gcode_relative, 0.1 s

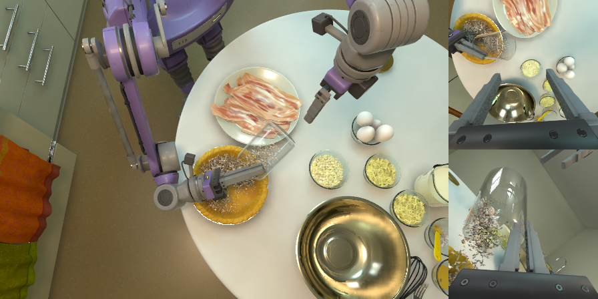R 518 -224 157, 43 85 29, 43 -48 76, 8. L 526 -81 344, 0 0 -100, 0 100 0, 80. Camera 591 -409 917, -21 20 -96, 66 75 1

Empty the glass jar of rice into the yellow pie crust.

T1 G91 G1 X6.7 Y-11.9 Z-0.3 A0.0 B0.0 C0.0 S0.0
